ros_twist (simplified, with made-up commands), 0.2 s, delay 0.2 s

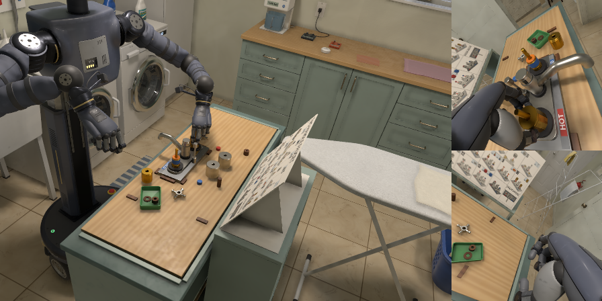R 508 -293 1124, 0 0 -100, 100 9 0, 21, tips 16 22 107, 17 71 108, 6 44 74, -10 40 66, -22 38 59. L 498 160 934, 0 0 -100, -55 83 0, 32, tips 15 -23 124, 23 -73 125, 5 -69 125, -10 -43 56, -22 -42 51. Base. Camera 1193 -857 1774, -39 72 -58, 83 55 12

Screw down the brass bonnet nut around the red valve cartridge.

right_twist: {linear: {x: 0.000, y: 0.000, z: 0.000}, angular: {x: 0.00, y: 0.00, z: 0.00}}
right_gripper: {position: 0.021}
right_thumb: {thumb_x: 0.000, thumb_y: 0.000, thumb_z: 0.000}
right_index: {index_x: 0.000, index_y: 0.000, index_z: 0.000}
right_middle: {middle_x: 0.000, middle_y: 0.000, middle_z: 0.000}
right_ring: {ring_x: 0.000, ring_y: 0.000, ring_z: 0.000}
right_little: {little_x: 0.000, little_y: 0.000, little_z: 0.000}
left_twist: {linear: {x: 0.000, y: 0.000, z: 0.000}, angular: {x: 0.00, y: 0.00, z: 0.00}}
left_gripper: {position: 0.042}
left_thumb: {thumb_x: 0.002, thumb_y: 0.017, thumb_z: 0.001}
left_index: {index_x: 0.001, index_y: -0.016, index_z: 0.000}
left_middle: {middle_x: 0.000, middle_y: -0.020, middle_z: 0.001}
left_ring: {ring_x: 0.000, ring_y: 0.000, ring_z: 0.000}
left_little: {little_x: 0.000, little_y: 0.000, little_z: 0.000}
cmd_vel: {linear: {x: 0.000, y: 0.000}, angular: {z: 0.00}}
